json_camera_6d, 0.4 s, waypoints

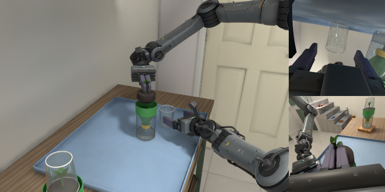R 9 -33 974, 15 60 -79, -99 5 -15, 7. L 130 87 1073, -50 -18 85, -86 19 -47, 94. Base. Camera 590, 2 -91 -41
{"right": {"position": [0.009, -0.033, 0.974], "rotation": [0.053, -0.802, -0.595, -0.988, 0.045, -0.149], "gripper": 0.007}, "left": {"position": [0.130, 0.087, 1.073], "rotation": [0.079, 0.965, 0.251, -0.864, 0.192, -0.466], "gripper": 0.094}, "base": [0.000, 0.000, 0.000]}

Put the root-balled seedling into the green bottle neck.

{"right": {"position": [0.009, -0.028, 0.976], "rotation": [0.056, -0.802, -0.594, -0.988, 0.043, -0.150], "gripper": 0.009}, "left": {"position": [0.126, 0.086, 1.080], "rotation": [0.079, 0.965, 0.251, -0.864, 0.192, -0.465], "gripper": 0.094}, "base": [0.000, 0.000, 0.000]}
